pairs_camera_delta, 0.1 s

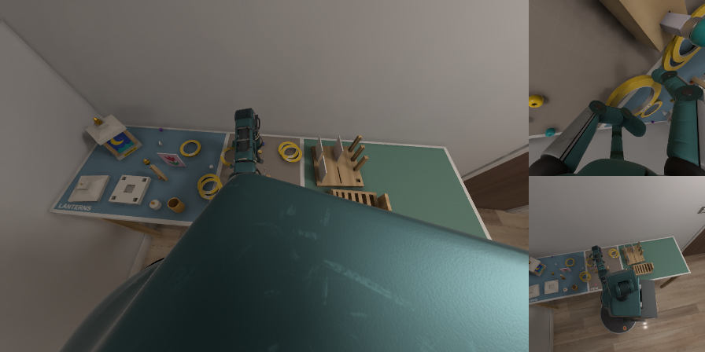R -114 -90 834, -48 42 77, -88 -22 -42, 91, tips 0 29 105, 57 33 154, -57 33 154. Base. Head -72 61. Camera 740, 0 -48 -88

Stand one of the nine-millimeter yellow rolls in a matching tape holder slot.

position x=+33 y=-14 z=-17 rotation rx=+0.5 ry=+4.7 rz=-6.0 grip=-16 thumb thumb_x=+0 thumb_y=+0 thumb_z=+0 index index_x=-17 index_y=-10 index_z=+1 middle middle_x=+18 middle_y=-10 middle_z=+1 | base forward=+0 left=+0 turn_left=+0.0
